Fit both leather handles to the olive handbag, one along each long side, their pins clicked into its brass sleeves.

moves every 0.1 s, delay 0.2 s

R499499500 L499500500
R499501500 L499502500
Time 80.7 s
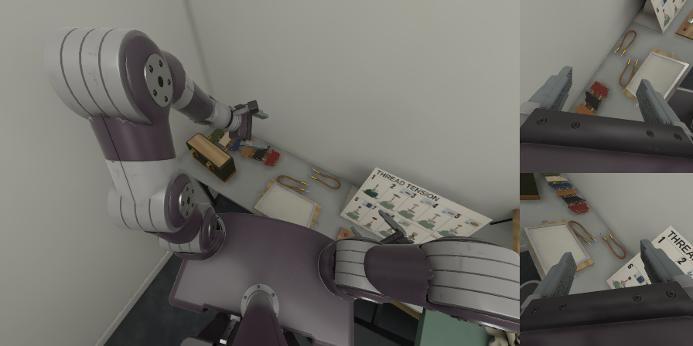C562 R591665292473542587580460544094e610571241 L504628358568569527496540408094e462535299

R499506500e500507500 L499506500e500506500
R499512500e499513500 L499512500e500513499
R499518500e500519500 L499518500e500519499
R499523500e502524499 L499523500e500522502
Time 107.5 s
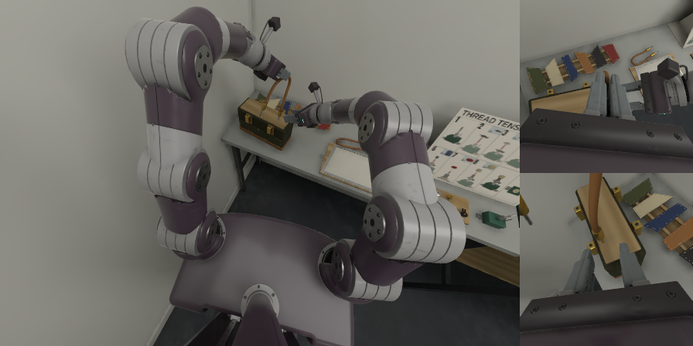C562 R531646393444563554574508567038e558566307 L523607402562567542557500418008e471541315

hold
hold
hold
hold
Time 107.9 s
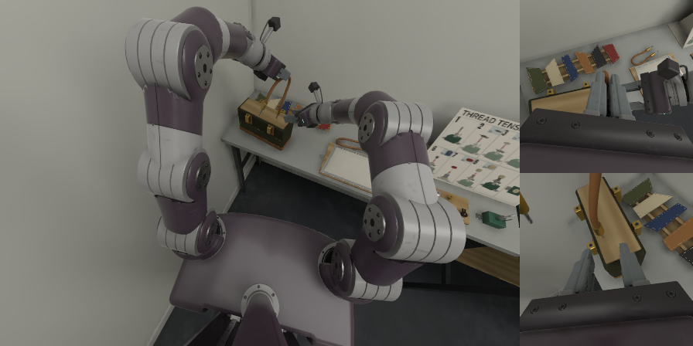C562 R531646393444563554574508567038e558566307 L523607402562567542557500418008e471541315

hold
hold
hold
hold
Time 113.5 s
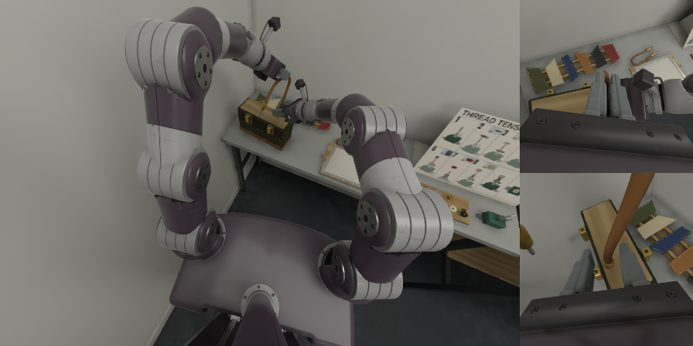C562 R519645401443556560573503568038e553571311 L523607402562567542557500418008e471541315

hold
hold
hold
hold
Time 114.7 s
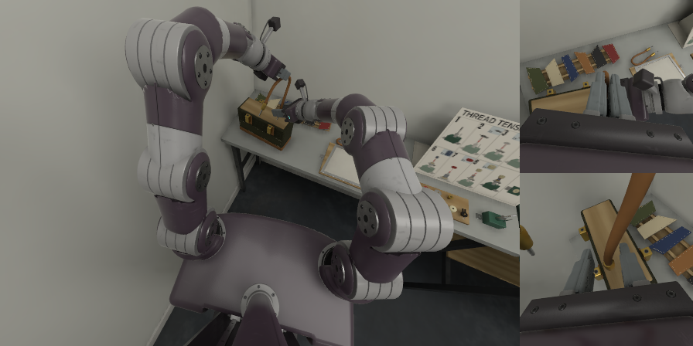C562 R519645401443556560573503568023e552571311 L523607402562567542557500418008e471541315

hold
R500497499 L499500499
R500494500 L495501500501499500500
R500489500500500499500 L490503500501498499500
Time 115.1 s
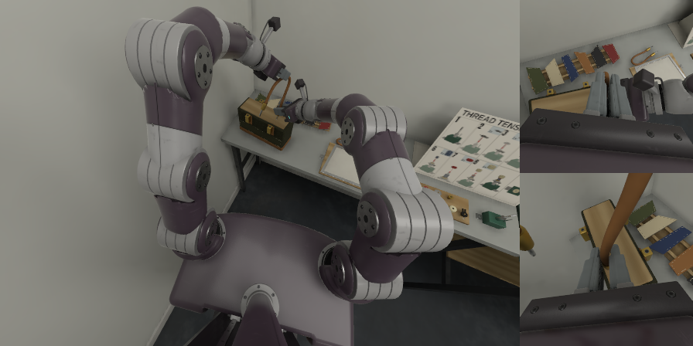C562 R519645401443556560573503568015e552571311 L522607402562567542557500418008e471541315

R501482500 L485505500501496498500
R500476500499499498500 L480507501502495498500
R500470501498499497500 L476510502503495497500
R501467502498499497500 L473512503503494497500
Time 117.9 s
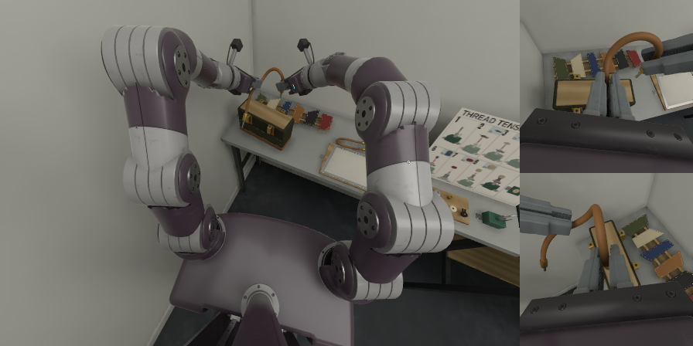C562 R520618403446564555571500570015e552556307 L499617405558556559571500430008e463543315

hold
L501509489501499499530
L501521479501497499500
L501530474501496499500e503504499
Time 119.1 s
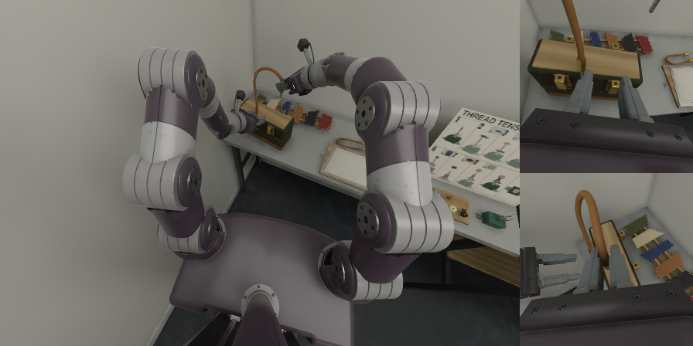C562 R520619403446564555571500570015e552556306 L499647392551553568580500440038e466554322

L500499499
hold
hold
hold
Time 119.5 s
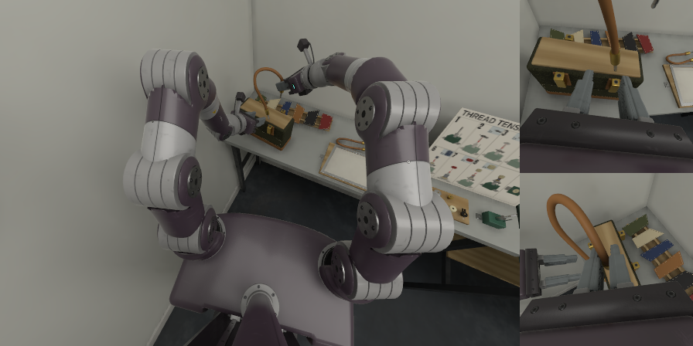C562 R520618403446564555571500570015e552556307 L499647392551553568580500440038e467554322

R501499499 L500499500
hold
hold
hold
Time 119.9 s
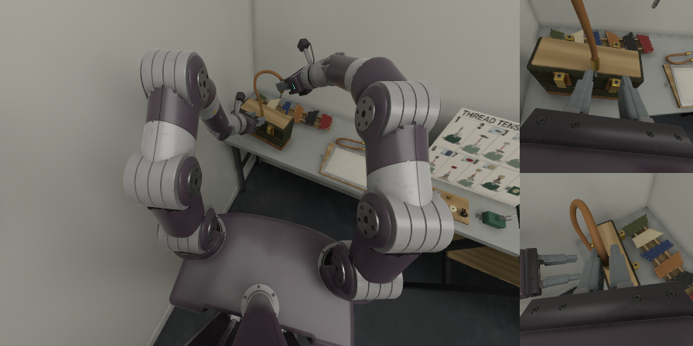C562 R520619403446564555571500570015e552556307 L499647392551553568580500440038e466554323

hold
hold
hold
hold
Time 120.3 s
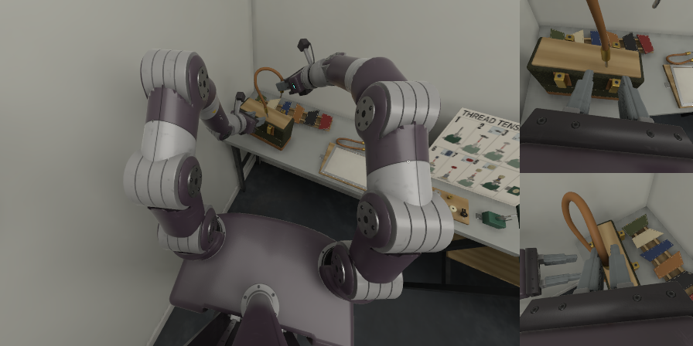C562 R520619403446564555571500570015e552556307 L499647392551553568580500440038e466554322

hold
hold
hold
hold
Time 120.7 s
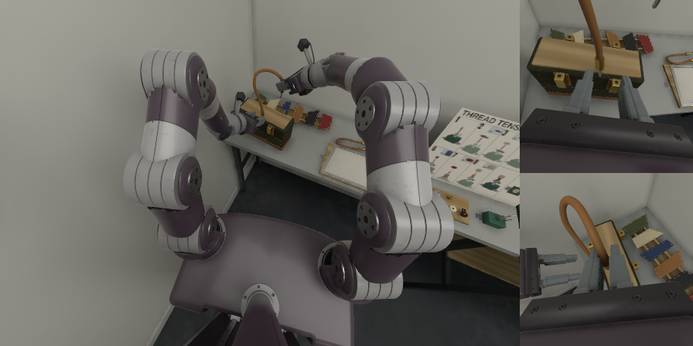C562 R520619403446564555571500570015e552556307 L499647392551553568580500440038e466554322

hold
hold
hold
hold
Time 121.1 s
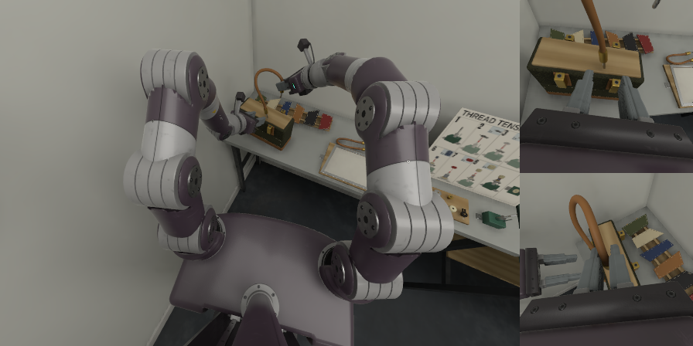C562 R520619403446564555571500570015e552556307 L499647392551553568580500440038e466554322

hold
hold
hold
hold
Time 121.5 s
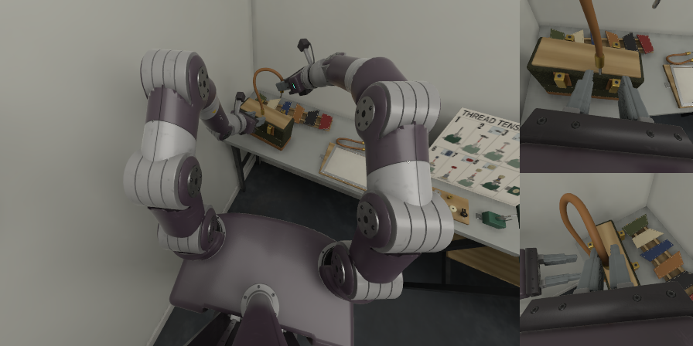C562 R520619403446564555571500570015e552556307 L499647392551553568580500440038e466554322

hold
hold
hold
hold
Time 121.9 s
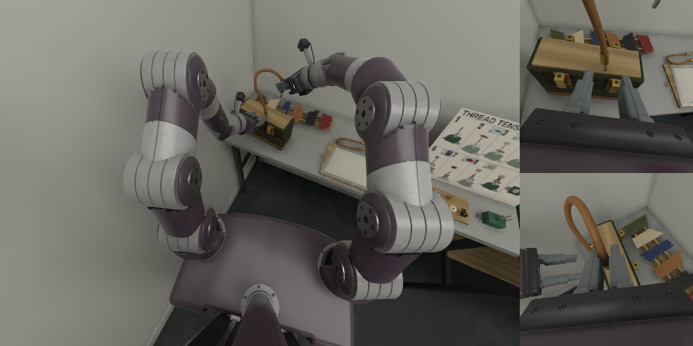C562 R520619403446564555571500570015e552556307 L499647392551553568580500440038e466554322

hold
hold
hold
hold
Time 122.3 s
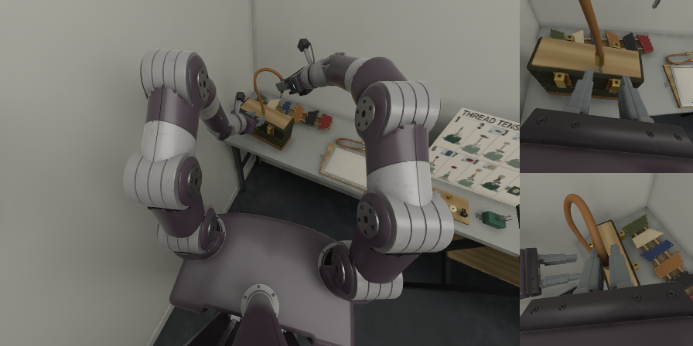C562 R520619403446564555571500570015e552556307 L499647392551553568580500440038e466554322

hold
hold
hold
L503500509499500501500
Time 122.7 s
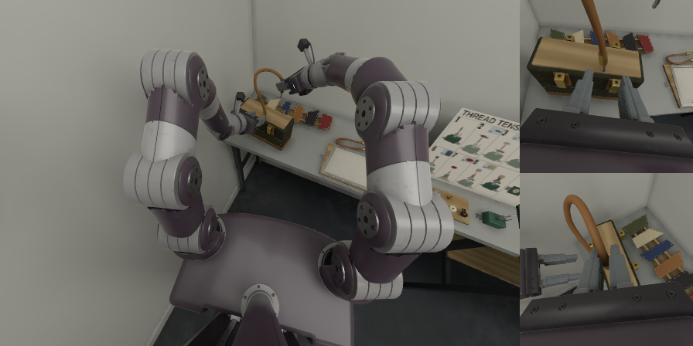C562 R520619403446564555571500570015e552556307 L499647392551553568580500440038e466554322

L506501519498500502500
L509502523497500502500
L511501522
L511500519
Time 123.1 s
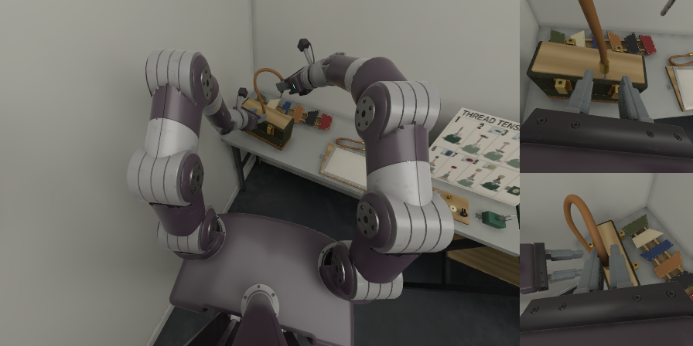C562 R520619403446564555571500570015e552556307 L501648399550556566580500440038e468556326

L510498514
L507498507
hold
hold
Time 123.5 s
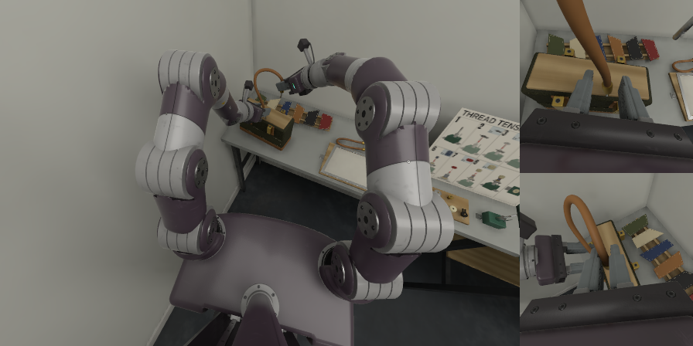C562 R520619403446564555571500570015e552556307 L505648406549557566580500440038e470558329

hold
hold
hold
hold
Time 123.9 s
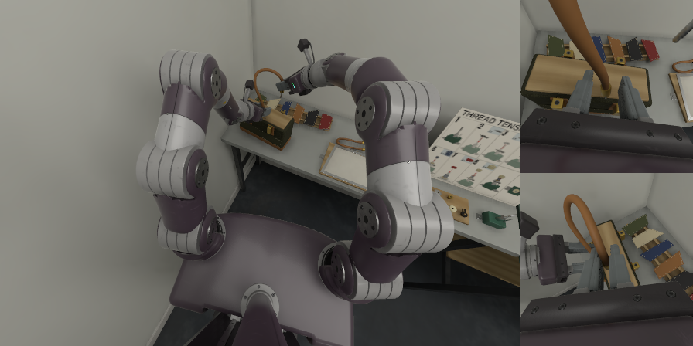C562 R520619403446564555571500570015e552556307 L505648406549556566580500440038e470558329

hold
L500499498500500500462
hold
hold
hold
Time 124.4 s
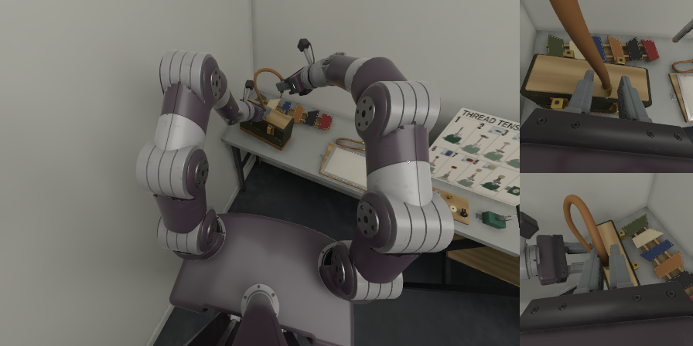C562 R520619403446564555571500570015e552556307 L505648406549556566580500440015e470558329

R500500499500501500500 L500498501
R498510500499504500500 L499497506500499501500
R497521501498507499500 L498496512499499501500
R496531502498509498500 L497495517
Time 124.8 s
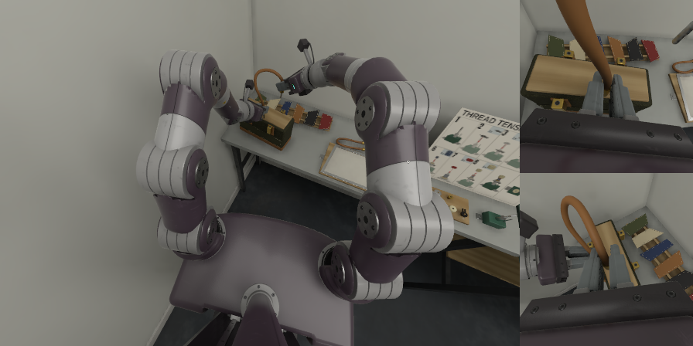C562 R520620404447564556573500569015e552556307 L505648407549557566581500441014e470558329

R496536502498511498500 L497494519499499501500
R495538501498512498500 L497494519499499501500
R496536501498512498500 L498494517499499501500
R497528501498509498500 L498495514
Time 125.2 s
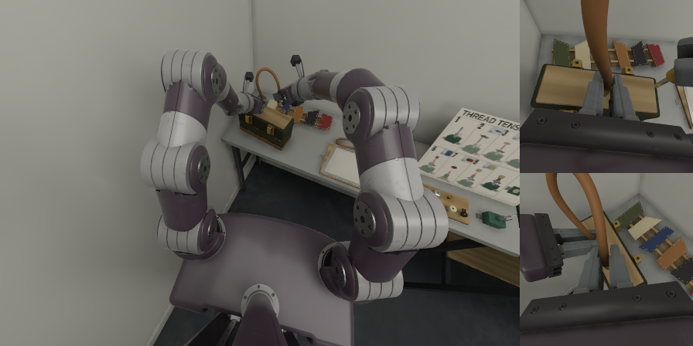C562 R518635405458568561582500557015e548561309 L504646415548559566581499442014e470559332

R497520500499506498500 L498496511500499501500
R499510499500504499500 L499497505
R500503498
hold
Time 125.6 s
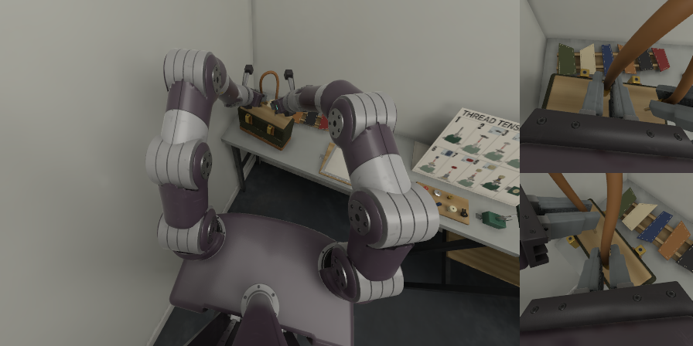C562 R517645406466570563588499548015e544566311 L503645420546560565582500442014e470560334

hold
hold
R507502510 L500502511
R514504521 L500505524
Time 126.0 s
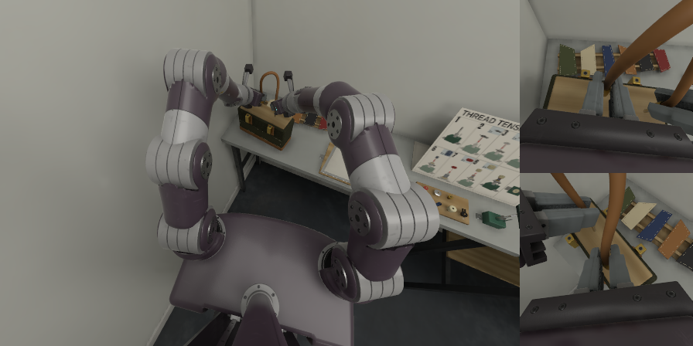C562 R516645406466570563588499548015e544566312 L503645420546560566582500442014e470560334

R518506529 L500508533499500500500
R519506531 L499508534
R515507524 L499507526
R510506514 L500506515
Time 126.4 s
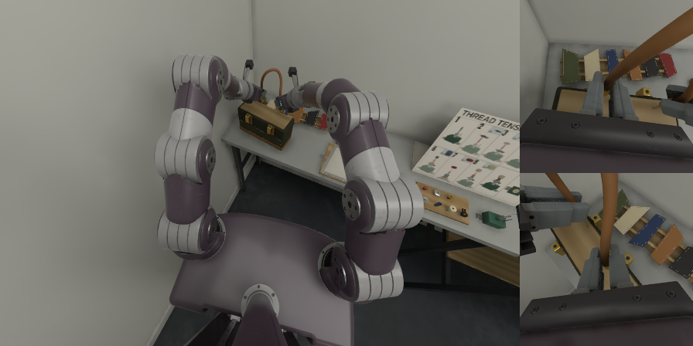C562 R523648417466570563588500548015e547572320 L503649433547561564581499442014e469569341

R506507506 L500508506
R503509502 L500510501
R501512500 L500511499
R501511499 L500511499
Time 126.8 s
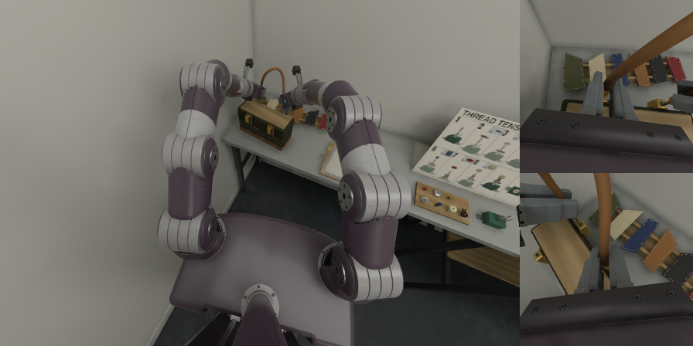C562 R526652421466570563588499548015e549577324 L503652438547560565582499442014e470574345

R501513498 L500507500
hold
L500501500
hold
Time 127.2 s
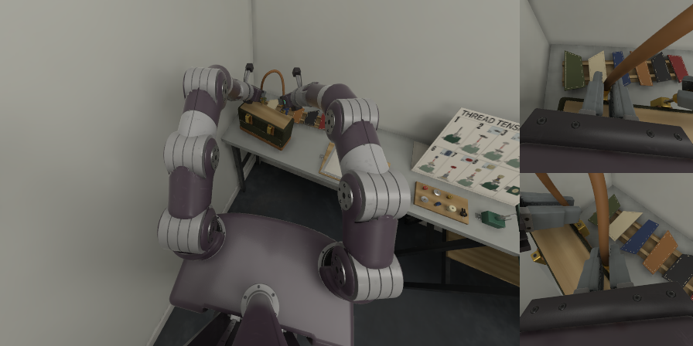C562 R526652423466568565588499548015e549579325 L503655438547560565582499442014e470577347

hold
R500504497 L500492499
R500495497 L499485498
R499486497 L499482495
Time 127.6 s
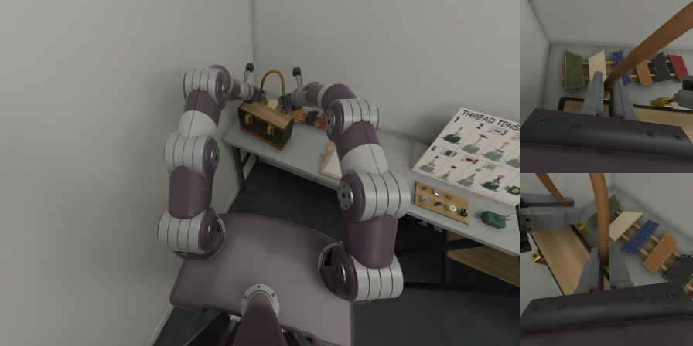C562 R526652422466569564588499548015e549579325 L503655438547560565582499442014e470576347

R498477496 L499482490
R494480489 L500485482
R491487482 L501488476
R486495474 L502491472
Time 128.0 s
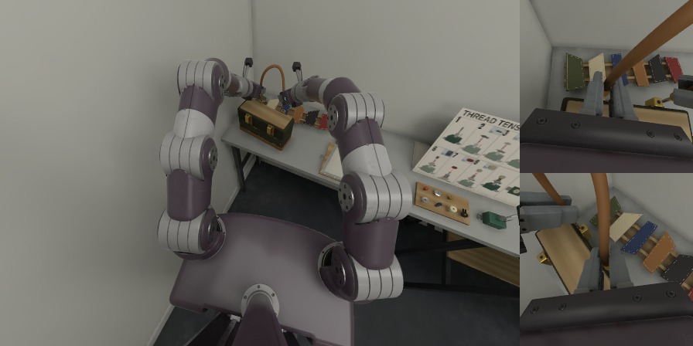C562 R525646420466570563588499548015e548572321 L502648434546560565582500442014e469569342

R483500468 L502494471
R485502470 L502496474
R488501477 L502496478
R494501487 L502498488
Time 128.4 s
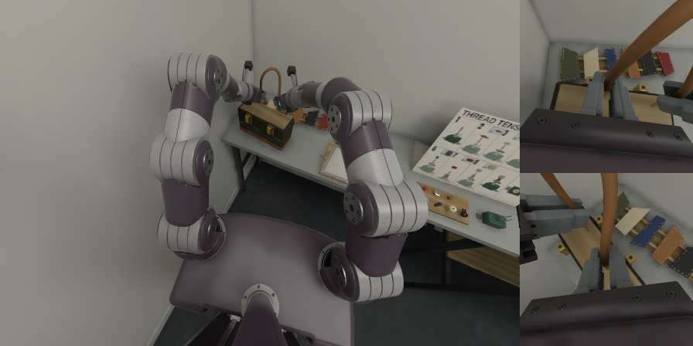C562 R518645409466569564588499547015e545566314 L503645423546560565582500443014e469562335

L501500495
hold
hold
L500498499
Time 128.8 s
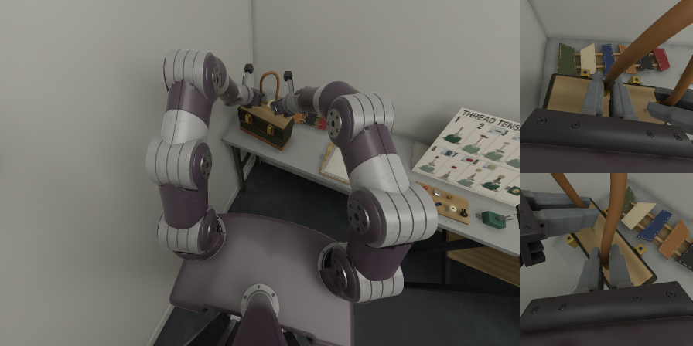C562 R517645406466570563588499548015e544566312 L503645420546560565582500442014e470560334

R501499500 L500498500
R507501509 L500501511
R513504520501500501500 L501504523
R518506528 L501508531
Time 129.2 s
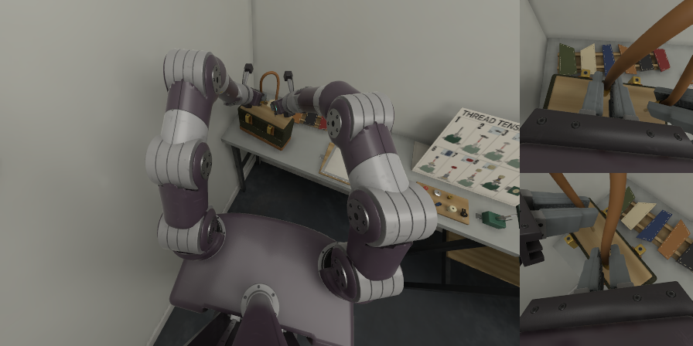C562 R518645408466570563588499548015e545566314 L503645423546560565582500442014e470561336

R520506530502500501500 L500508534
R516506523 L499507526501500500500
R510506514 L499507515
R505507506 L500508506
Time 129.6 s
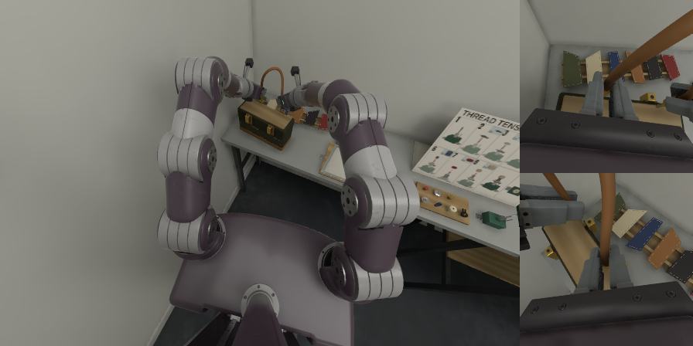C562 R525649419465569564588500548015e548574321 L503649435547561564581499442014e469570342

R502510501 L500509501
R501511499501500500500 L501511500
R501511499 L501511499
R501512498 L500507499
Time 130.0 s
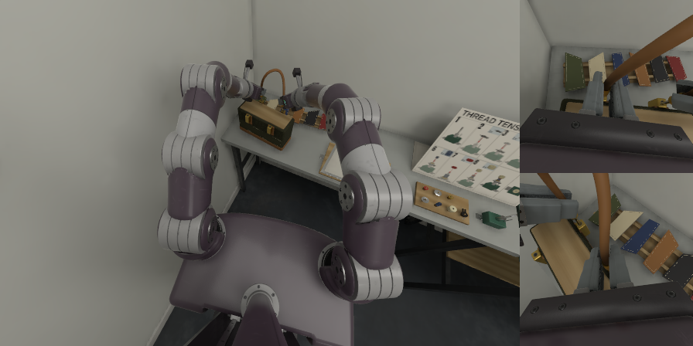C562 R526652422465567565588499548015e549578323 L503654438547560565581500442014e470575346

hold
R501513498
hold
R501511498 L500499499
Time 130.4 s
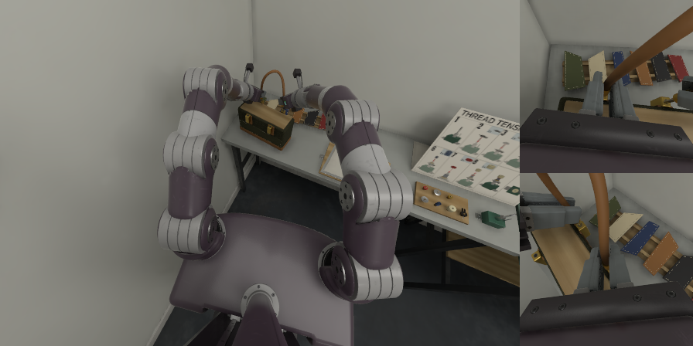C562 R526652423464566566588499548015e549579324 L503655438547560565581500442014e470577347

R500504498 L500493499
R500495498 L499485498
R499486497 L499481495
R498478496 L499482490
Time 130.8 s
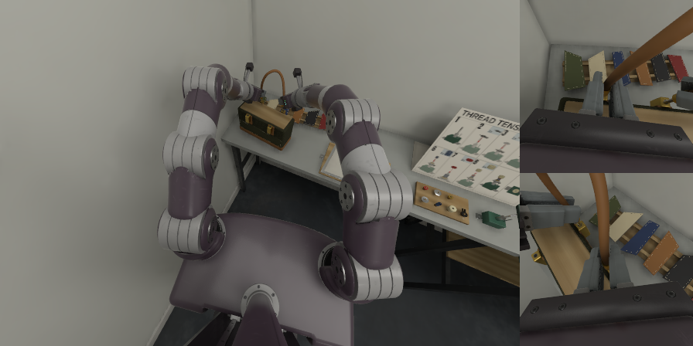C562 R526652421465568565588500548015e549578323 L503653437547560565581499442014e469575345

R495481489 L501484483
R491488482 L501488477
R486494474 L502492473
R483500468e492492478 L503494471e501491493
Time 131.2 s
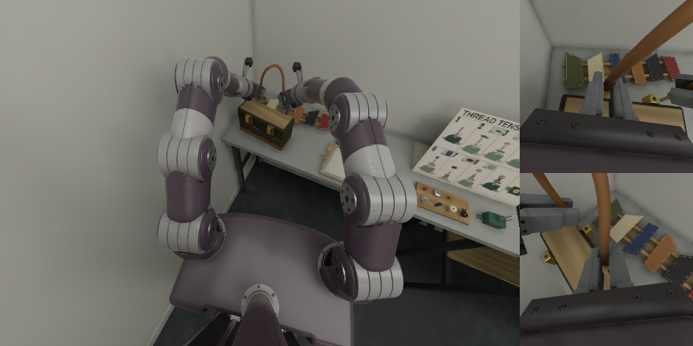C562 R524645418465568565588499548015e548571319 L502647431546560565582500442014e469567340

R484502469 L502496473e501484489
R488501476 L502497477e501487491
R494500488e498496495 L502498487e501495495
R499502495e499500500 Le500501499
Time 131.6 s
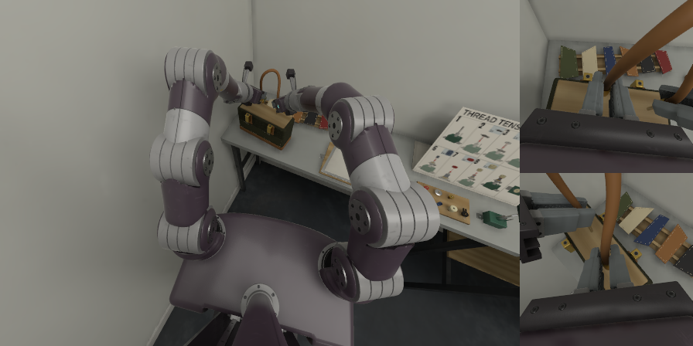C562 R517644407465567565588499548015e545567311 L503644421546560565582500442014e470559335

R500500499e500501501
L500499499
hold
hold
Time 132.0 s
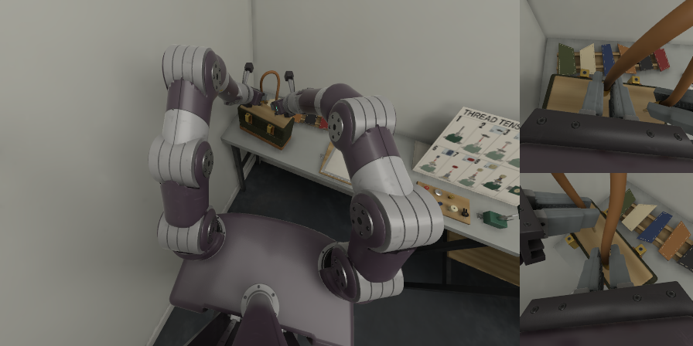C562 R516644406465568565588499548015e545566310 L503644420547560565581500442014e470559334

hold
hold
R508502510 L500501512
R515504521 L500504524
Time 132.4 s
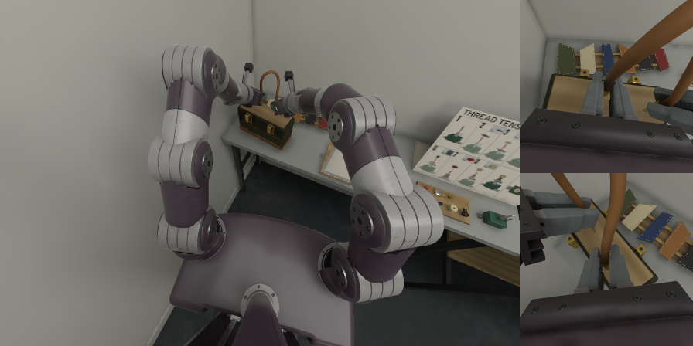C562 R516644406465568565588499548015e545566310 L503644420547560565581500442014e470559334

R519506530 L501506533
R520506532 L500506535
R517506524 L500507526
R511506515 L500507516
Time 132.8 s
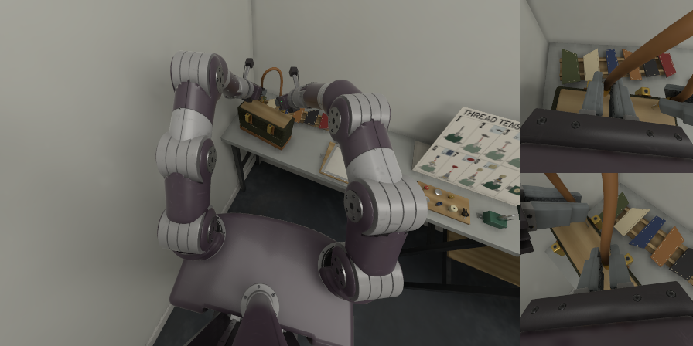C562 R524647417465568564588500548015e548572319 L503647432547561564581499442014e470567341

R506507507 L500507507
R503510502 L500509501
R501511499 L500511499
R501511499 L501510499
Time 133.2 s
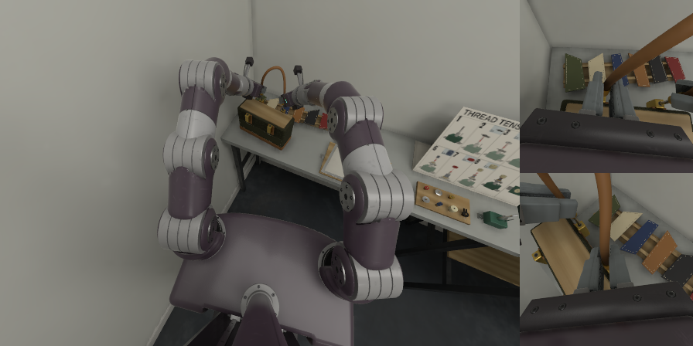C562 R527651422465568564588500548015e549578323 L503651437547560565581500442014e470573345

R500508499 L501506499
hold
hold
R500506499 L501504499
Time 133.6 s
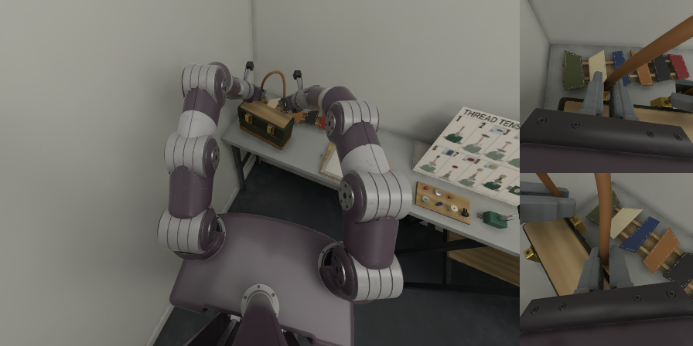C562 R527655422465568565588499548015e549580324 L503654437546560565581500442014e470575346

R500514499 L501509499
R500517499 L501512499
R500517499 L501511499
R500517499
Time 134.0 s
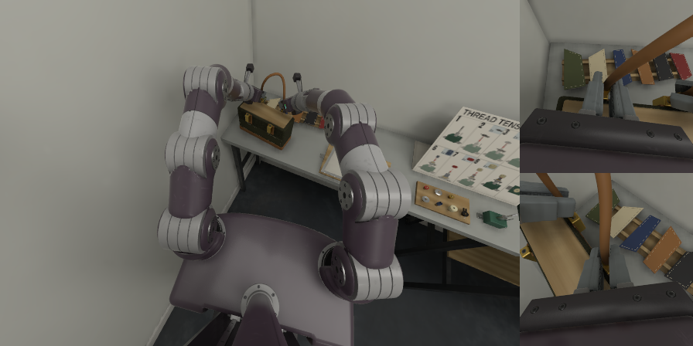C562 R527658422465567565588500548015e549583325 L503657438546560565582500442014e470577347

R500521499 L500505499
R500521499
hold
hold
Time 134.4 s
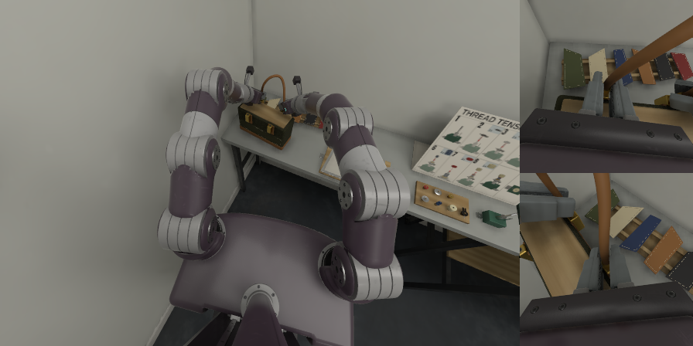C562 R527659423464566566588499548015e550586326 L503658439547559566582500442014e470579349

R500513499 L501508499
R500508499 L501511499
R500503499 L500515499499500500500
R500499499 L500517499
L500516498
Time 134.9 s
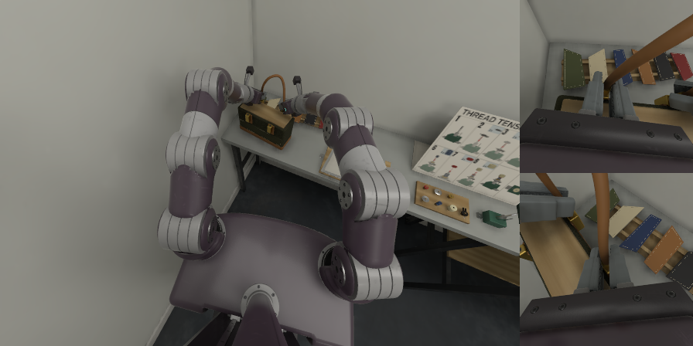C562 R527659423465566566588499548015e550585326 L503658439547558566581500442015e470579349

R500498499
hold
hold
L500516499498500501500
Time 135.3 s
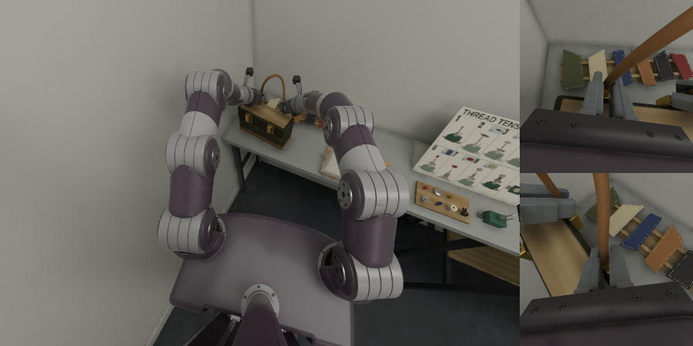C562 R527659423465567565588500548015e550584326 L503659439547557567581501442014e470579349

L500518499499500501500
hold
hold
hold
R500500499 L500511498
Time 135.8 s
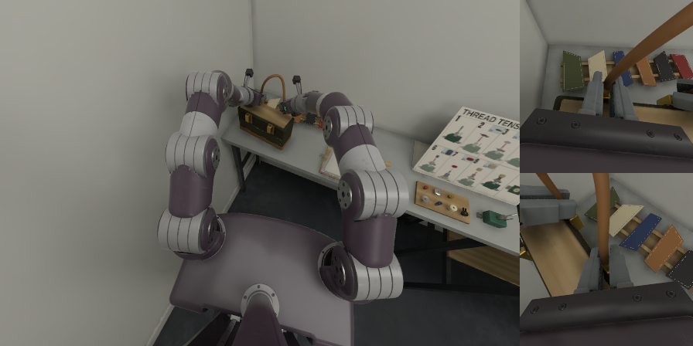C562 R527659423465567565588500548015e550585326 L503659439548556568581501442014e470580349

R500501499 L500506498
L500501498
L500497498
L500496498
hold
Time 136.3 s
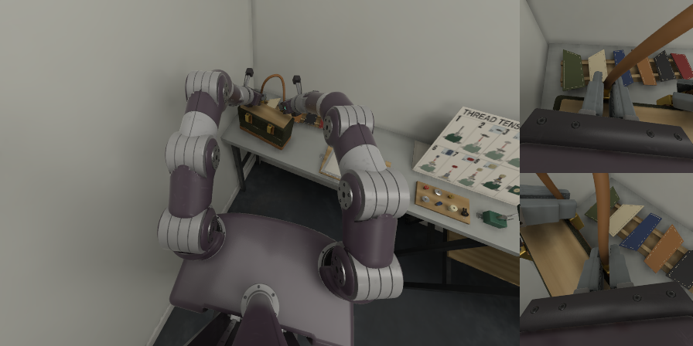C562 R527659422465567565588500548015e550584325 L503659438547558567581501442015e470579348

hold
R500501499500500500515 L500496498500500500515
hold
hold
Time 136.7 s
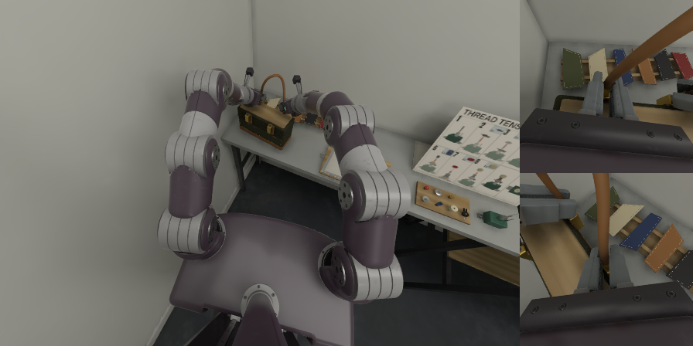C562 R527659422465567565588500548017e550584324 L503659437547558566581501442015e470579347

hold
R503496494 L497496494
R508488486 L492488484
R516485481499505500500 L487479474
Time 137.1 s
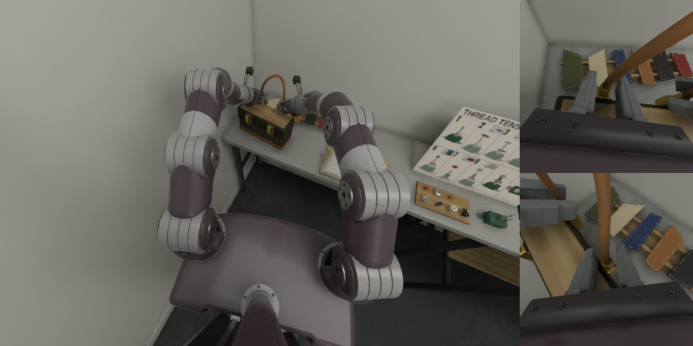C562 R527660421465568565588500548030e550583324 L503658437547558566581500442029e469577346

R526491482498511500500 L484475468
R535502487497518500500 L485477470
R540513492496524500500 L489483476
R544519493496527500500 L493489485
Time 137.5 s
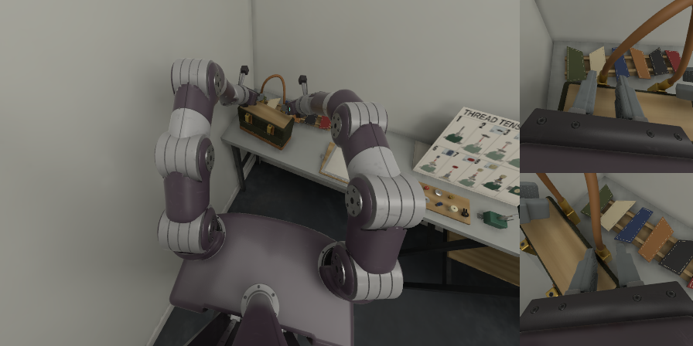C562 R535655415472568567592501538030e552576319 L497649427547558567581501442029e466564339

R546519491497528500500 L497495493
R547518488498528500500
R547518485499528499500
R547518483500528498500
